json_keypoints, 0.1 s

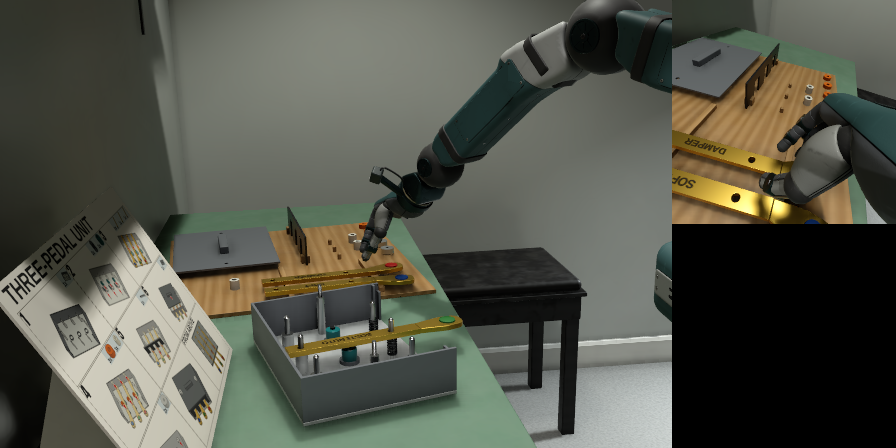R 665 490 851, -3 50 -87, 100 5 0, 18, tips 16 24 124, 15 70 125, 6 43 74. Base. Camera -637 537 1261, 96 0 -27, -1 -100 -4
{"arm": {"points": [668.6, 430.2, 955.4, 646.3, 488.7, 851.3, 684.2, 490.7, 851.2], "thumb": [15.5, 23.9, 123.9], "index": [15.4, 70.2, 125.2], "middle": [6.4, 43.5, 74.0]}, "base": [0.0, 0.0, 0.000]}

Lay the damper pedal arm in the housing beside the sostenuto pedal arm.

{"arm": {"points": [670.5, 429.2, 952.6, 647.9, 488.0, 848.5, 687.6, 490.0, 848.7], "thumb": [15.4, 22.6, 124.1], "index": [15.2, 71.2, 125.2], "middle": [6.4, 43.5, 74.3]}, "base": [-0.2, 0.0, 0.000]}
